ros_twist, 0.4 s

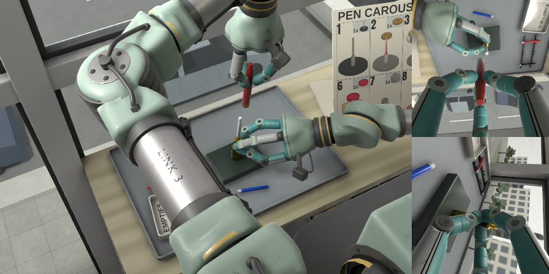R 496 15 73, 47 82 -34, 58 1 82, 5, tips 0 -4 144, 5 4 146, -18 11 146. L 514 -3 245, 2 3 -100, -43 90 2, 9, tips 0 12 146, 11 -6 146, -11 -7 146. Base. Camera -8 326 832, 57 -26 -78, -44 -90 -2

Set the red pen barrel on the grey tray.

right_twist: {linear: {x: 0.000, y: -0.001, z: 0.000}, angular: {x: 0.00, y: 0.00, z: 0.00}}
right_gripper: {position: 0.037}
right_thumb: {thumb_x: 0.000, thumb_y: 0.000, thumb_z: 0.000}
right_index: {index_x: 0.000, index_y: 0.000, index_z: 0.000}
right_middle: {middle_x: 0.000, middle_y: 0.000, middle_z: 0.000}
left_twist: {linear: {x: 0.113, y: -0.167, z: -0.087}, angular: {x: -0.02, y: 0.02, z: -0.04}}
left_gripper: {position: 0.000}
left_thumb: {thumb_x: 0.000, thumb_y: 0.000, thumb_z: 0.000}
left_index: {index_x: 0.000, index_y: 0.000, index_z: 0.000}
left_middle: {middle_x: 0.000, middle_y: 0.000, middle_z: 0.000}
cmd_vel: {linear: {x: 0.000, y: 0.000}, angular: {z: 0.000}}
